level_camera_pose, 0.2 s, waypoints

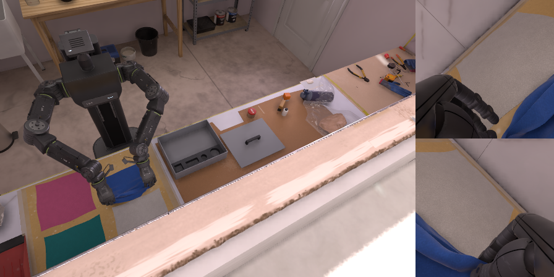R -378 1196 429, 4 100 0, 54 -2 -84, 0, tips 11 32 106, 14 43 105, 2 42 107, -11 38 102, -23 40 92. L -229 1195 517, -3 100 -4, -45 2 89, 4, tips 10 -32 103, 21 -48 107, 1 -48 107, -11 -49 103, -24 -50 93. Base. Camera 1248, 6 83 56, 100 -7 0
R406799357504600500554498416000t500500500i500500500m500500500r500500500l500500500 L443799379497600496455502589004t500500500i500500500m500500500r500500500l500500500 B500500500

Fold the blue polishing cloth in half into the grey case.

Rt503522492i502488495m502492496 L442799380497600496455502589037t501519500i499485499m500484500r500485500l501486499
